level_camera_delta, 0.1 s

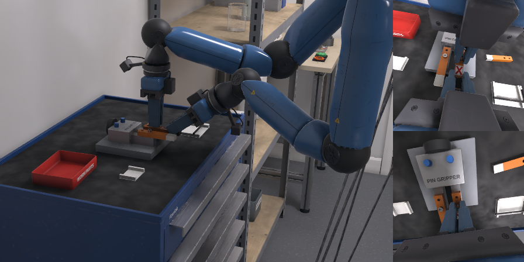R -83 565 1552, 0 100 -1, 28 1 96, 9. L -35 575 1535, -75 62 25, 31 0 95, 17. Base. Camera 639, 1 35 93, 100 -4 0

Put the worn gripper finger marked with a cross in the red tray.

R500497500500500500491 L500500500500500500483 B500500500
